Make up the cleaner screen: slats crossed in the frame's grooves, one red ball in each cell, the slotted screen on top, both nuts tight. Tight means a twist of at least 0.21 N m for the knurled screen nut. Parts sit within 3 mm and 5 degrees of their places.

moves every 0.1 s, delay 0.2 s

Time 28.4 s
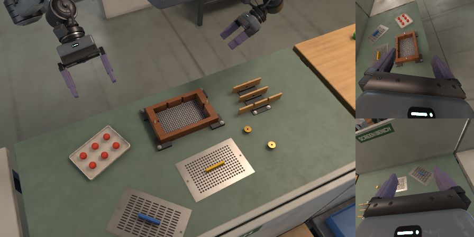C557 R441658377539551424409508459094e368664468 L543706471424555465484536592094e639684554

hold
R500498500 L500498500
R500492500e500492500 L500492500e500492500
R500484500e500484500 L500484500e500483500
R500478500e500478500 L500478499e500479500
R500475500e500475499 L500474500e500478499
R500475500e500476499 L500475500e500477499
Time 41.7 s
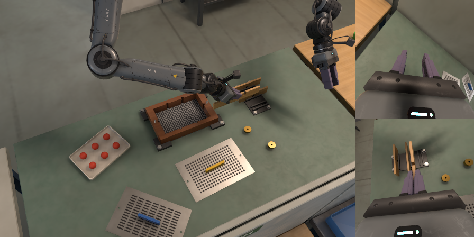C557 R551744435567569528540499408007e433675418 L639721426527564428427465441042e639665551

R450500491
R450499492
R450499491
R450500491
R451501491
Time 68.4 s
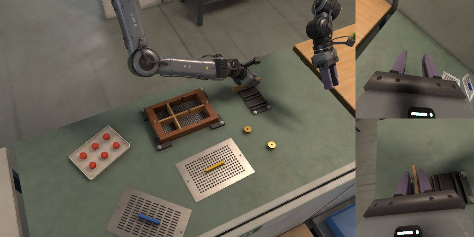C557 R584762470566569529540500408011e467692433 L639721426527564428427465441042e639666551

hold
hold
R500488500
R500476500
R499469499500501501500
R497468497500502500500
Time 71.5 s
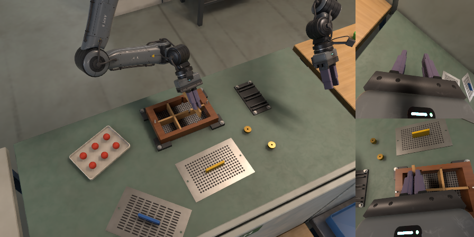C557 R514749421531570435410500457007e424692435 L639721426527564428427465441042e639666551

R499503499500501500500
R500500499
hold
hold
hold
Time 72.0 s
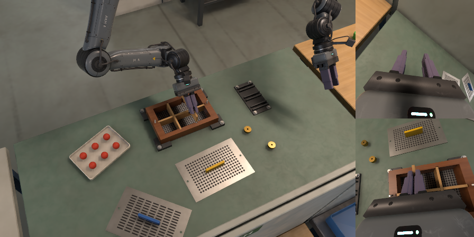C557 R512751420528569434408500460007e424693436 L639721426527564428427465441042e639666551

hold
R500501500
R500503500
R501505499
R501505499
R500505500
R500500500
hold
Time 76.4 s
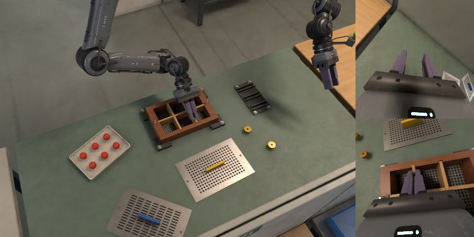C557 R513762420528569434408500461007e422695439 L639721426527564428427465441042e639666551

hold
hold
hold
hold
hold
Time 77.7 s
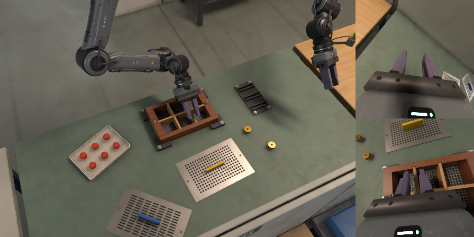C557 R512755420529569434408500460026e421692437 L639721426527564428427465441042e639666551

R456493491499495500500
R449501491499494500500e441455503
R448504491500494499500e447451506
R449505492500494499500
R447505492500494500500
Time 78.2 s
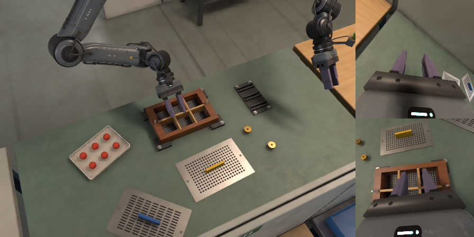C557 R491749416534568435412499453039e395673438 L639721426527564428427465441042e639666551

R447505491500494500500
R448505490500494499500
R448505491500494499500
R448505491499494500500
R448505491499494500500
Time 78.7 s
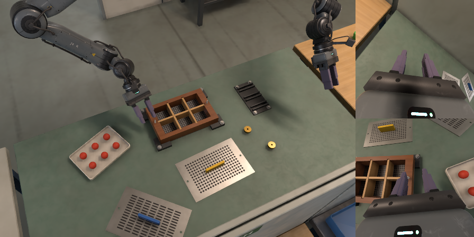C557 R462752412542568440418500443039e377650448 L639721426527564428427465441042e639666551

R448505491500494500500
R448505491500494500500
R450504491499495499500
R459504492499496499500
R470503495500497500500
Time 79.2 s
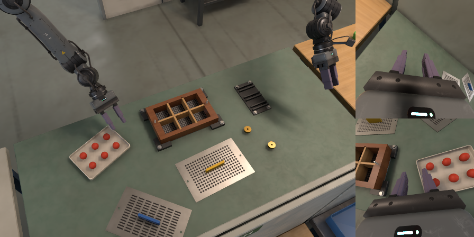C557 R433755408549567444425500434039e372638455 L639721426527564428427465441042e639666551

R485501497500498500500
hold
hold
hold
hold
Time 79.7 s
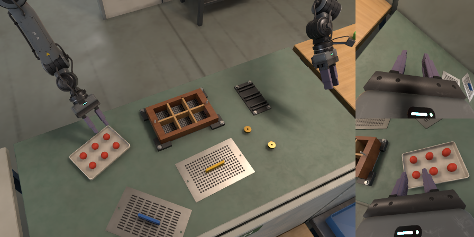C557 R422756406551566446427500431039e371637456 L639721426527564428427465441042e639666551

hold
hold
R500501499500504500500
R501502498500508500500
R502502497500512500500
R503502496500515500500
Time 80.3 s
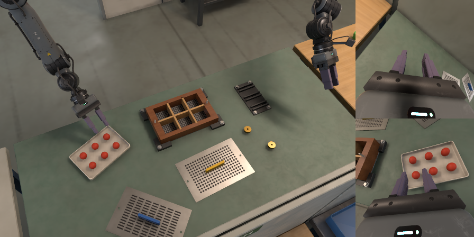C557 R422756405548566443423500436039e372637456 L639721426527564428427465441042e639666551

R502503496500516500500
R502503497500516500500
R502504497500517500500
R502504497500517501500
R503505496500516501500
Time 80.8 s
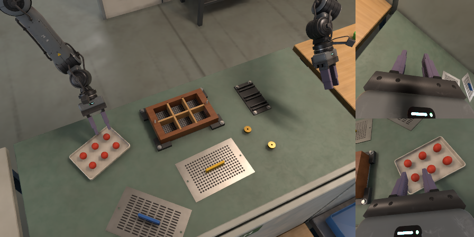C557 R423758403529567431407500462039e373643454 L639721426527564428427465441042e639666551

R502507496500516500500
R502510497500515500500e510518489
R502513498500514500500
R501515498500509500500
R500517500500504500500
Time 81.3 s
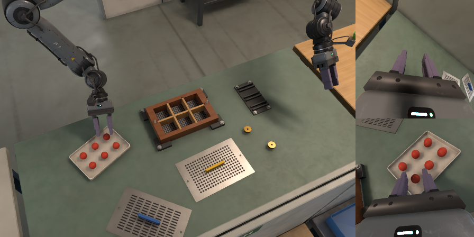C557 R424762401507567426400500490039e378652449 L639721426527564428427465441042e639666551

R500511500
hold
hold
R499500500500500501480
hold
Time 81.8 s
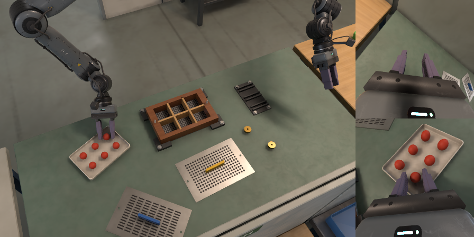C557 R425767402505567426400500494039e380657447 L639721426527564428427465441042e639666551

hold
hold
hold
hold
hold
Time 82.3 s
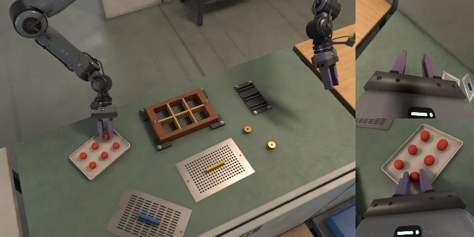C557 R424767402504567426400499494026e380657447 L639721426527564428427465441042e639666551

hold
R500487500
R501475500500500500490
R503469503501500500500
R508469509502499500500
R519477520504497500500
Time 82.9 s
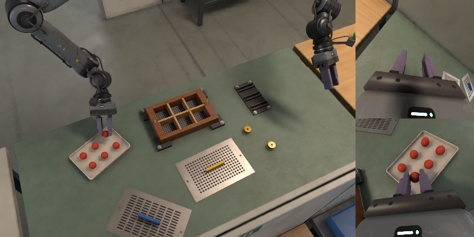C557 R425758402504567426400499494026e377650450 L639721426527564428427465441042e639666551

R529486530507496500500
R536493537509495501500
R539498539509494501500
R540500539509495501500
R542500538510495502500
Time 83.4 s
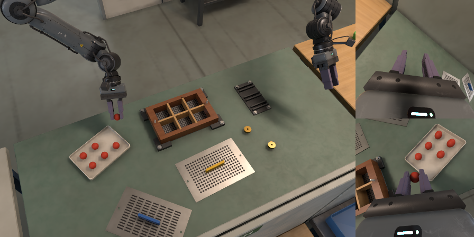C557 R441751418509577436401500486025e376649451 L639721426527564428427465441042e639666551

R544500535510494502500e518527486
R545499529510494502500e521526485
R535499519507496502500e516519487
R522500511505498501500e510510493
R516500507504498500500e504504499
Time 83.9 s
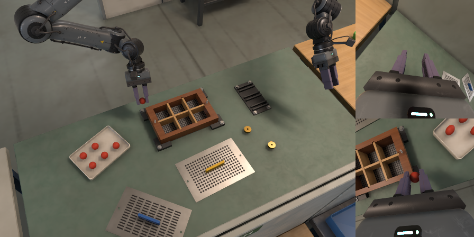C557 R464750435511587451403500477025e385662444 L639721426527564428427465441042e639666551

R516499507503498500500e501505502
R518499508504498500500e499508506
R518500508504498501500e497511512
R517500507503498501500e497518518
R514500505502498500500e497524525
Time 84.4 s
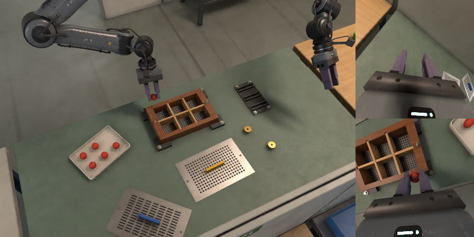C557 R474750438512590457404500473025e386667446 L639721426527564428427465441042e639666551

R508500503502499501500e497526532
R509499501502499501500e499530535
R510499498501499500500e504531540
R507500500501499501500e507530543
R507499500501499501500e510527539
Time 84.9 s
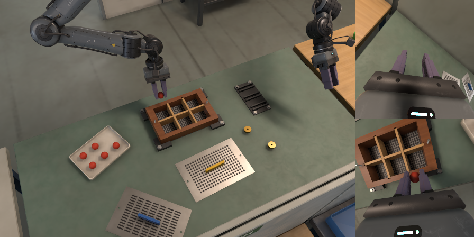C557 R480750440513591461404501471025e386682464 L639721426527564428427465441042e639666551

R509499500501500501500e513524536
R509499500501500501500e515522533
R509499501502499501500e514518527
R510499500e517515523
R519499501503498501500e532526531
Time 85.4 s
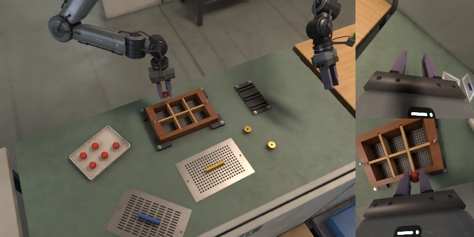C557 R485750440511593464405500469025e393695484 L639721426527564428427465441042e639666551

R531499501505497502500e550535537
R541500503507497502500
R546501501507496503500
R546505500507495503500
R535513501505496502500
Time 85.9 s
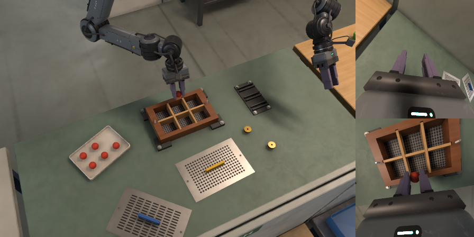C557 R502750441509596475407500464025e421712498 L639721426527564428427465441042e639666551

R521521502503498501500
R508526501
R502527500501500500500
R500526500
R501522501500500499510
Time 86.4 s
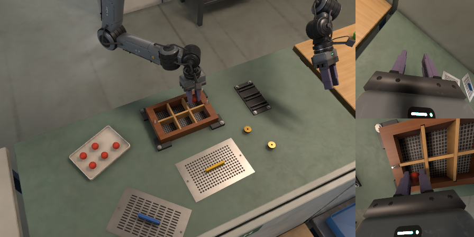C557 R513762441508598481408499461025e430714491 L639721426527564428427465441042e639666551

R500513500500500500505
R499504500500500500500
hold
hold
hold
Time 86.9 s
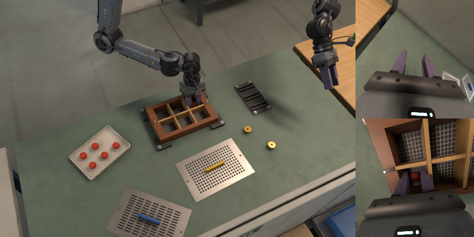C557 R513768441508598481408500461030e427714487 L639721426527564428427465441042e639666551

hold
hold
R500496500
R500491500
R500481500
R498473499500500500509
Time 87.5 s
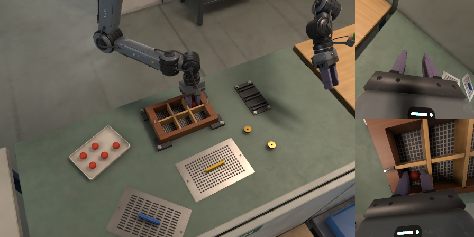C557 R513766441508598481408500461030e428714488 L639721426527564428427465441042e639666551

R490472495498500499500
R479477490496500499500
R465487483494500498500
R455496478493500497500
R450501477492500496500
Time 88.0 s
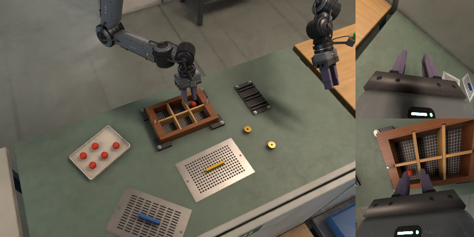C557 R504754437510596475408500461038e425713498 L639721426527564428427465441042e639666551

R450502477491500496500
R450502476491500496500e447470500
R450501475491500496500e453466503
R451501477492500496500e455463503
R451501476491500496500e460463503
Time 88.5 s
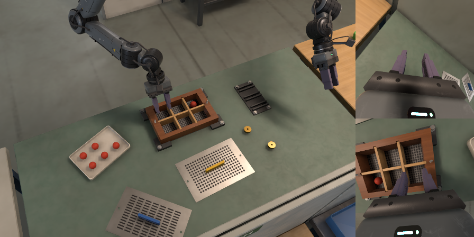C557 R476754424517590461408500460039e398699502 L639721426527564428427465441042e639666551

R450501475491500497500e468466508
R450501477491500497500e476469510
R451502477491500496500e482473512
R450502477491500496500e487478511
R450501477492500496500e490482510
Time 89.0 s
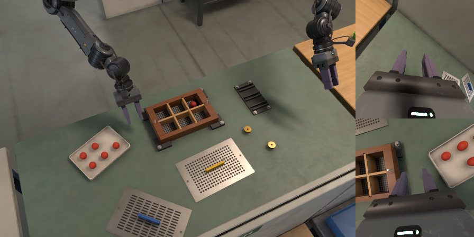C557 R449755412523581446408500460039e382680506 L639721426527564428427465441042e639666551

R451501477492500496500
R450501477491501496500
R452501478491501497500
R461501482493500497500
R472500486495500498500
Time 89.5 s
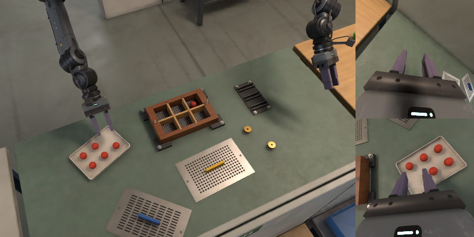C557 R421756400528570434408500460039e378673509 L639721426527564428427465441042e639666551

R485500493
R496500498499500500500
hold
hold
hold
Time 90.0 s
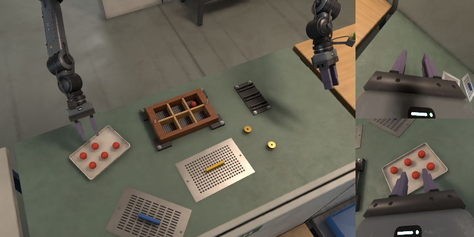C557 R413756396530566431408500460039e377673508 L639721426527564428427465441042e639666551

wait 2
R503506494
R506512488
R505516488
R503519492
R502520497
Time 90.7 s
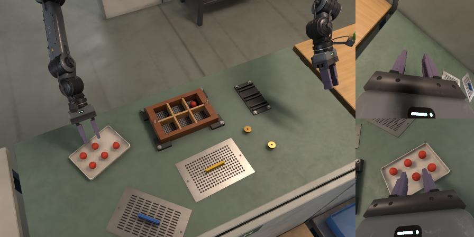C557 R415759393530566431408500460039e379677504 L639721426527564428427465441042e639666551

R501517499
R500510501
hold
hold
R500500500501500500480
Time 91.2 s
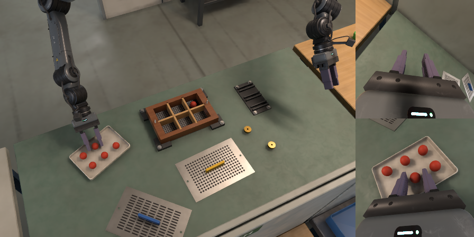C557 R415767391530566431408500460039e381681502 L639721426527564428427465441042e639666551

hold
hold
hold
hold
hold
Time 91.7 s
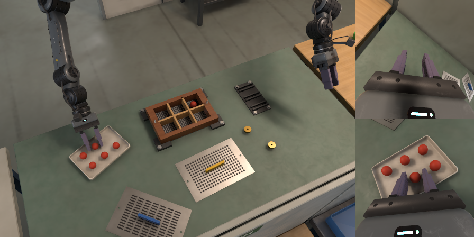C557 R415767391530566431408500460027e381680501 L639721426527564428427465441042e639666551

hold
hold
R500488500500500500490
R502476500e494490507
R507471502501500500500
R516473505502500501500
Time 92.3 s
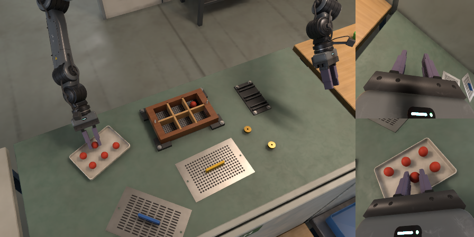C557 R415762391530566431408500460026e379678503 L639721426527564428427465441042e639666551

R530481510504500502500
R542489514507500503500
R549495516508500503500
R550497516508500503500e507513488
R549498517508500504500e509517486
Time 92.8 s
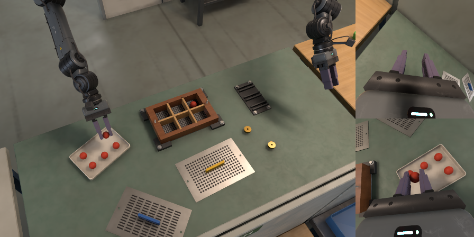C557 R434753397527574438408500460025e378676502 L639721426527564428427465441042e639666551

R549498517508500504500e511519481
R550498517508500503500e515522478
R550498517508500503500e521526477
R550499517509500503500e530533478
R549499517509500503500e541539481
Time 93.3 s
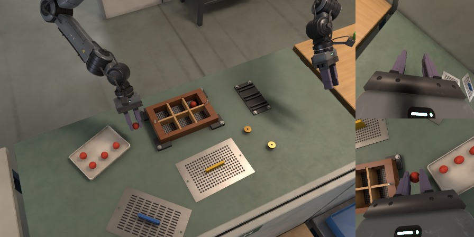C557 R461752406521584450408500461025e385688492 L639721426527564428427465441042e639666551

R547498516508500504500e552542487
R544498516507499504500e567545496
R538499513507499503500e575541502
R531500510506500502500e581534511
R526500509505501502500e586525526
